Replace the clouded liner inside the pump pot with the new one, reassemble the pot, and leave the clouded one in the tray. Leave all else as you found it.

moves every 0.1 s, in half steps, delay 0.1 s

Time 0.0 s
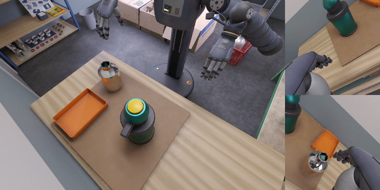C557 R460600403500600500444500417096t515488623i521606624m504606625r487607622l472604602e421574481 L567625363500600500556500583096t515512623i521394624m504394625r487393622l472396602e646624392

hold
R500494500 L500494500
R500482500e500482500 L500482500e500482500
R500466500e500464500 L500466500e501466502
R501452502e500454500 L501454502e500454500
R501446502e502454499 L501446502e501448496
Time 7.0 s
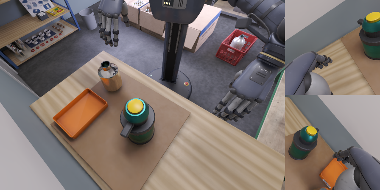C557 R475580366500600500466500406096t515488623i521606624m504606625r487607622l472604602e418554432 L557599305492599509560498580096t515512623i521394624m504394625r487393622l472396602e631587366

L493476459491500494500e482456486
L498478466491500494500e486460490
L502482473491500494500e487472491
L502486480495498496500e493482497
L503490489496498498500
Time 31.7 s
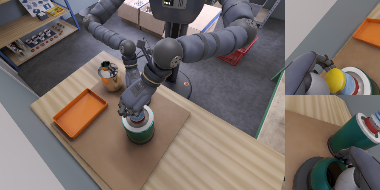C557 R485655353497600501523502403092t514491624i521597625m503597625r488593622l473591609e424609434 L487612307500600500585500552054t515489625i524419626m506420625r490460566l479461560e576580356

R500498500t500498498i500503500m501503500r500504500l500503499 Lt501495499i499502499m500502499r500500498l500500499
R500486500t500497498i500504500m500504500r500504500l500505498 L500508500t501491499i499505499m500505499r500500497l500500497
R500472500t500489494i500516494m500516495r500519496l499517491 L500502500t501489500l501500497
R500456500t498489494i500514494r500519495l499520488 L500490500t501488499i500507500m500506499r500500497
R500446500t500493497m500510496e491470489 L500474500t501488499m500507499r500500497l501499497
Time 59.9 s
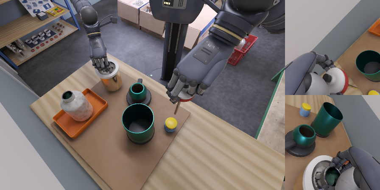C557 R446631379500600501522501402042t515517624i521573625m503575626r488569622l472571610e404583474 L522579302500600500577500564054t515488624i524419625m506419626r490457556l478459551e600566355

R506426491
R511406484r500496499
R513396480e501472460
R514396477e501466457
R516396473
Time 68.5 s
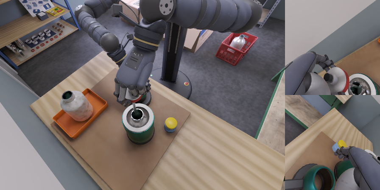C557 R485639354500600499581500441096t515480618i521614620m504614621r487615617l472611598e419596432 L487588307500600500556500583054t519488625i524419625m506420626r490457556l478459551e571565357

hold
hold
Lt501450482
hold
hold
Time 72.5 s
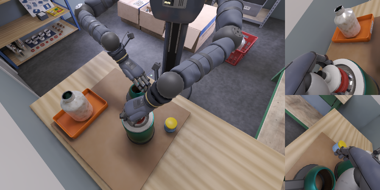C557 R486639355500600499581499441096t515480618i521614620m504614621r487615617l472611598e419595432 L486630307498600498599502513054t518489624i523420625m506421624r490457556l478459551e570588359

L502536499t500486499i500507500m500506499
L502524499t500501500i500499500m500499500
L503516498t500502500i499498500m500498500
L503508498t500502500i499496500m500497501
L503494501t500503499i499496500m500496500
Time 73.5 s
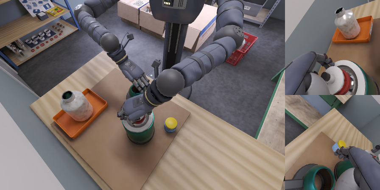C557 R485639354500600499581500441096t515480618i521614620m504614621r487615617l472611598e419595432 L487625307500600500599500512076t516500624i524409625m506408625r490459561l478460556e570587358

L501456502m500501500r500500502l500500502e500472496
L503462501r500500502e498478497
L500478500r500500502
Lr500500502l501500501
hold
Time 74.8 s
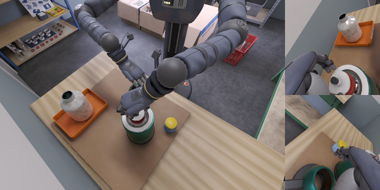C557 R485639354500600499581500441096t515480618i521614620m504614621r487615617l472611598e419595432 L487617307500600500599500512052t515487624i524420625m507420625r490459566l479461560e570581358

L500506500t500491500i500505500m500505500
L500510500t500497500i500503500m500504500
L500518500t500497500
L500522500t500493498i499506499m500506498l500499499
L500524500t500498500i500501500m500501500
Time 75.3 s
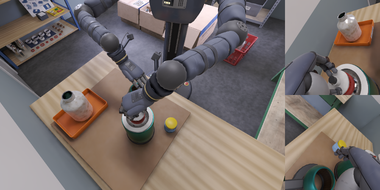C557 R485639354500600499581500441096t515480618i521614620m504614621r487615617l472611598e419595432 L487620307500600500599500512032t515477625i524430625m506430626r490459566l479461560e570582358

L500530500
L502538499t499501501m500497501l501500501
L501544497i500498500
L501544497i500497500m500496501
L501544497t500502501i500497501m500498501
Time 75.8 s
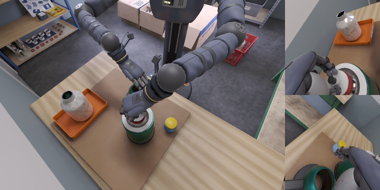C557 R486639355500600499581500441096t515480618i521614620m504614621r487615617l472611598e419595432 L486622307498600499599502512027t515474624i524433625m506432625r490459566l479461560e570584358

L501544497m500498501
hold
Lt501503501i501497501
Lt501504501
Li501496501m500498501
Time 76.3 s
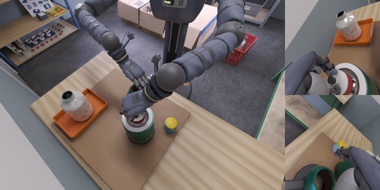C557 R486639355500600499581499441096t515480618i521614620m504614621r487615617l472611598e419595432 L486622307499600499599501512027t514474624i523432625m506431625r490459566l479461560e570584358

L502540496
L502518496t502504501
L503490498t502509501i501491501m500493501
L506454499t502520500i501481500m500483500
L515426502500496500500t500523499i500477499m500477499
L545442507500482500500t499517499m500483499
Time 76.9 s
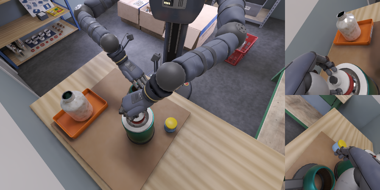C557 R485639354500600500581500441096t515480618i521614620m504614621r487615617l472611598e419595432 L487619307500600500599500512045t516483625i524422626m506423626r490459566l479461560e571582358

L575478510500470500500i499493500e603504483
L593504506501464502500t499502500m500498500e620512489
L594508503503464501500i500501500
L590512508502466499500
L585520511502466499500
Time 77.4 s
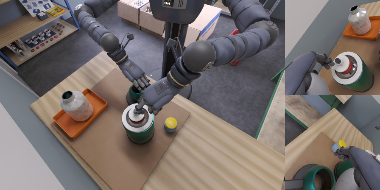C557 R486639354500600500581500441096t515480618i521614620m504614621r487615617l472611598e419595432 L506612308500600500593500537078t515499624i524407626m506407625r490459566l479461560e595582355

L574546508500470500500
L560572505500476500500
L534592502502486499500
L514600500
L501600502e504536510
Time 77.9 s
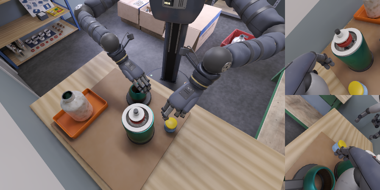C557 R486639354500600499581500441096t515480618i521614620m504614621r487615617l472611598e419595432 L524627310500600500581500559077t515499624i524407625m506407625r490459566l479461560e614590359

L498592501
L500576500
L501558502
L500530500
L498510501
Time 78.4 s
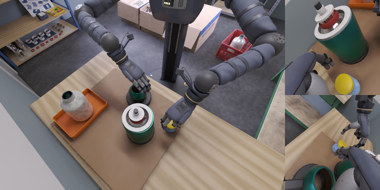C557 R485639354500600499581500441096t515480618i521614620m504614621r487615617l472611598e419596432 L524649310500600500581500559077t515499624i524407625m506407625r490459566l479461560e614599362

hold
hold
L500518500500498500500t500499500i500501500m500502500
L498538501t500495500i500505500m500504500
L498548501t500487500i500513500m500512500
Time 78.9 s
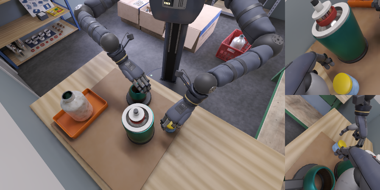C557 R485639354500600499581500441096t515480618i521614620m504614621r487615617l472611598e419596432 L524651310500600500581500559077t515499624i524407625m506407625r490459566l479461560e613600362

L500546500498500501500t500487500i500513500m500512500
L500536500t500488500i500512500m500512500
L501526502t500498500i500501500m500501500l500500499
L501518502t501494500i499502500m500500499r500500498l500500498
Lt501491500i499503500m500501500r500500497l500500497
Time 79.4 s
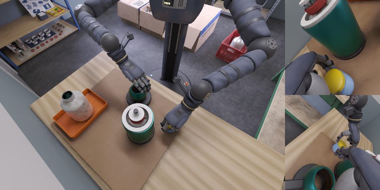C557 R485639355500600499581500441096t515480618i521614620m504614621r487615617l472611598e419595432 L523661310499600499581501559053t514488624i524420625m506420625r490459566l479461560e612605364

Lt501489499i499506499m500504499r500500497
L500500500t501488499i500507500m500505500r500500497l501500497
L500488500r500500497
L500472500m500506500r500500497l501499498
L500448500i499507499m500506499r500500497l500500498
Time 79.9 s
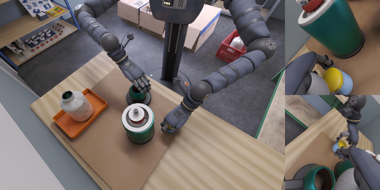C557 R485639354500600499581500441096t515480618i521614620m504614621r487615617l472611598e419596432 L523662311500600500581500559052t515487624i524420626m506419625r490460561l479461556e612605364

L500428500t501488499l500500498e507464489
L500412500r500499497l500500498
L500404500
L500400500
L500398500m500505499r499499499l500499499
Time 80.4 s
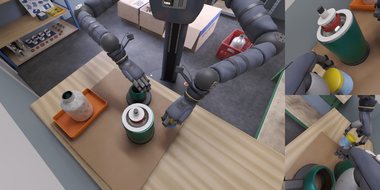C557 R485639354500600499581500441096t515480618i521614620m504614621r487615617l472611598e419595432 L523643310500600499580501559052t515487624i524420625m506420625r491459557l479460552e614597361

L502400499
L500400500e495452489
L493400500r500498499l500499499e484450486
L480406498e473456486
L455424495500504500500e450462484
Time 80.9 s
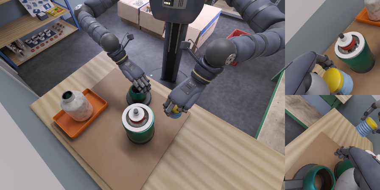C557 R485639354500600500581500441096t515480618i521614620m504614621r487615617l472611598e419595432 L523615310500600500580501559052t515487624i524420625m506420625r490458556l478459551e613585358

L429444492500506500500e428466483
L410472492500506500500
L403492492500506500500
L404502494500506500500
L413504493500506500500
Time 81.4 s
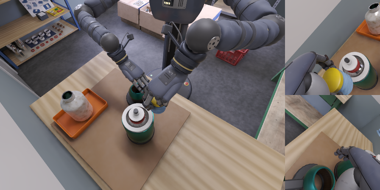C557 R485639354500600499581500441096t515480618i521614620m504614621r487615617l472611598e419595432 L504603308500600500583500556052t515487624i524420625m506420625r490457556l478458551e593577355

L429504495498504501500
L446502496498504501500
L473502498
L493500500
L502500499
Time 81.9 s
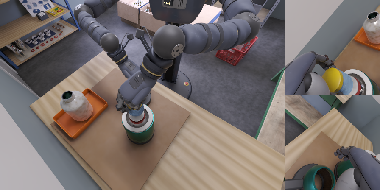C557 R485639354500600499581500441096t515480618i521614620m504614621r487615617l472611598e419595432 L487604307500600500585500552052t515487624i524420625m506420625r490457556l478458551e575575356

hold
R500504500 L500502500
R498526501 L498518501497500499500
R499548498500498500500t500504502i500496502m500496502r500497502l500491506 L501534502496500498500
R499560498t500511506i500488506m500488505r500489505l500486509 L501536502
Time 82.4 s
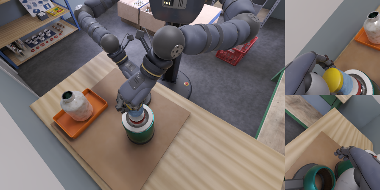C557 R485641354500600499581500441096t515480618i521614620m504614621r487615617l472611598e419596432 L487605307500600499585500552052t515487624i524420625m506420625r490457556l478458551e576576356

R501560497m500488504r500489505 L500528500497500499500
R500550500t500510503i500488503m500489502r500490503l500491504 L500524500
R500534500501500502500t500510502i500490501m500489501r500489501l500492503 L499518503t500491499i499505499m500504499
R500518500t500499500i500489500m500487500r500488500l500493503 L501510502t500497500i500502500m500501500e503496498
Rt500502501i499497501m500498500r500494500l500502500 Lt500501500i500499500m500499500e502498499
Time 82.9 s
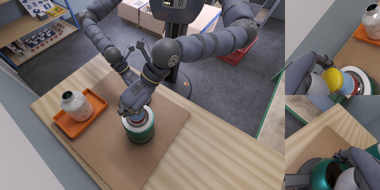C557 R485655354500600500581500441093t515491624i521599625m504599625r487600622l472593607e422603432 L487613307501600497585501552052t515487624i524420625m506420625r490457556l478458551e577581356

Rt501525503i499489502m500496500 Lt500502500i500498500m500498500
R497504502t502549501i499481502m501493500 L497496499t500503500i500497500m500497500
R498488501t502554498i499476501m501488500 L499482498t500504500i500496500m500496500
R502470499t502552498i499470500m501480499r501493500l500501500 L501466497t500511500i500489500m500489500r500502504l500502504
R502440499499504498500t502552498i499466499m501478499l500497501 L505446497i500490500r500501503l500501503
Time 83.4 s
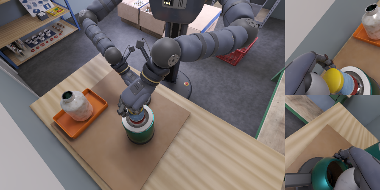C557 R485655354499600500581501441089t515495624i521599625m504599625r487595622l472593608e421602432 L486612307501600497585501552060t515491625i524417625m506416625r490457556l478458551e577580356

R501418502500508500500e486460497 L516430495500498500500t500502500i500497500m500498500r500502506l501502506
R501400502500510500500i499468499m501480499r500493500e487450491 L545438481500492500500t500506500i500494500m500494500l501500503
R501392502500510500500e491450489 L573462466501486502500t500509500i500491500m500491500r500500504l500500503
R502390499500510500500e492450491 L592480454501484502500r500500502l500500502
R502390499500510500500e495448489 L598488453503484501500r500500502
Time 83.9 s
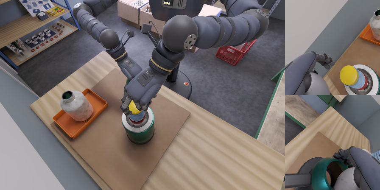C557 R485633354500600500577500436090t515493624i522597626m504598625r487593622l472591609e419592431 L495598303501600497582501557086t515503625i524403626m506403626r490459563l478460557e582573355

R500390500500510500500e499446487 L596492454502484499500r500500502
R499390503502510499500 L593492456500484500500r500500502l500500501
R500390500502512499500e500470493 L593490456500484500500r500501501e556492503
R501392494500512500500e508448483 L595492455500484500500r500501501
R505402474501512502500 L595492455500484500500
